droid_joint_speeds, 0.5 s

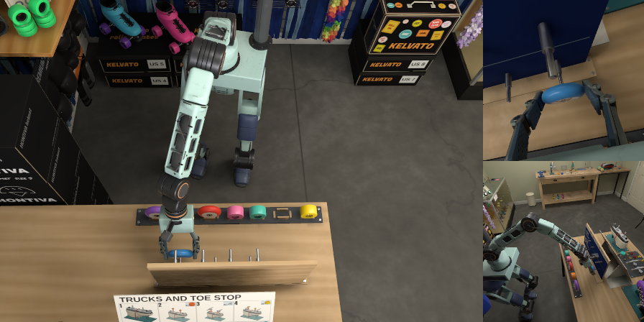R joints -6 51 -12 81 31 27 -36, 728 9 93, 41 8 -91, 20 -98 0, 78. Torso joints 358. Base. Camera 1047 203 1400, -46 -4 -89, -17 99 4

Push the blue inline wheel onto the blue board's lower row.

[-0.02, 0.07, -0.03, -0.12, -0.01, 0.06, 0.05, 0.52, 0.000, 0.000, 0.000, 0.000]
